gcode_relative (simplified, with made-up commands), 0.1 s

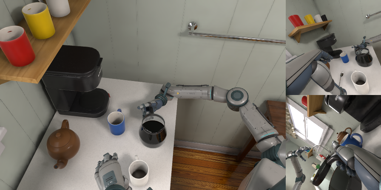R 580 -54 1010, -67 73 11, 74 67 0, 0, tips 56 99 78, 21 37 73, 5 36 74, -11 31 66, -28 37 69. L 468 253 1174, 13 -36 -93, -89 36 -27, 93, tips 15 10 122, 21 -103 119, 4 -105 123, -13 -106 119, -28 -102 98. Camera 239 427 1870, 41 -51 -76, -78 -62 0

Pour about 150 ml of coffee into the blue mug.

T1 G91 G1 X-0.1 Y0.2 Z2.7 A0.2 B0.2 C0.0 S0.0
T1 M100 (middle) 0.1 -1.4 -1.5
